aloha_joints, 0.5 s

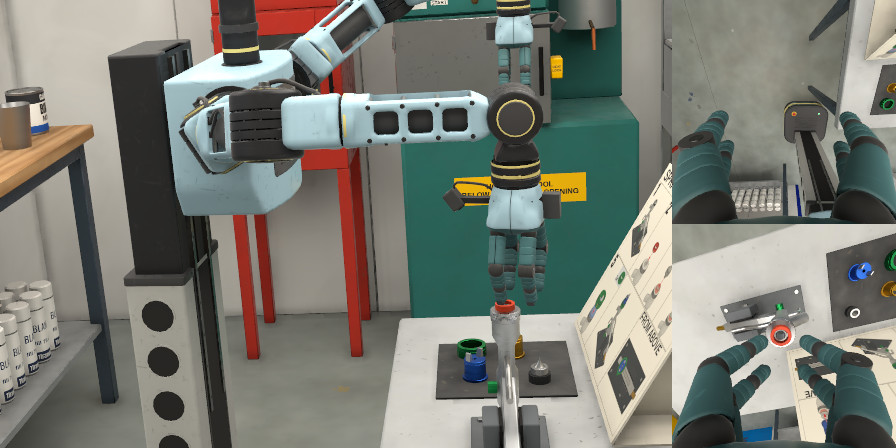R joints 119 63 -121 72 -76 89 105, 512 -471 214, 0 0 -100, 17 99 0, 32, tips 19 -24 131, 19 24 131, -19 23 131, -19 -23 131. L joints 132 41 -115 85 -60 97 -50, 496 222 344, 0 0 -100, 0 -100 0, 112, tips 19 66 131, 19 -66 131, -19 -66 131, -19 66 131. Torso joints 686. Base. Camera 552 -1808 693, -19 94 -28, 98 17 -7
[2.297, 0.712, -2.002, 1.488, -1.050, 1.693, -0.881, 1.00, 0.019, 0.066, 0.131, 0.019, -0.066, 0.131, -0.019, -0.066, 0.131, -0.019, 0.066, 0.131, 2.085, 1.106, -2.119, 1.260, -1.334, 1.557, 1.834, 0.29, 0.019, -0.024, 0.131, 0.019, 0.024, 0.131, -0.019, 0.023, 0.131, -0.019, -0.023, 0.131, 0.686, 0.000, 0.000, 0.000]

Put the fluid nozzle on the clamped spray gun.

[2.296, 0.712, -2.002, 1.489, -1.050, 1.692, -0.880, 1.00, 0.019, 0.066, 0.131, 0.019, -0.066, 0.131, -0.019, -0.066, 0.131, -0.019, 0.066, 0.131, 2.041, 1.000, -2.062, 1.501, -1.318, 1.498, 1.193, 0.29, 0.019, -0.025, 0.131, 0.019, 0.025, 0.131, -0.019, 0.024, 0.131, -0.019, -0.023, 0.131, 0.687, 0.000, 0.000, 0.000]
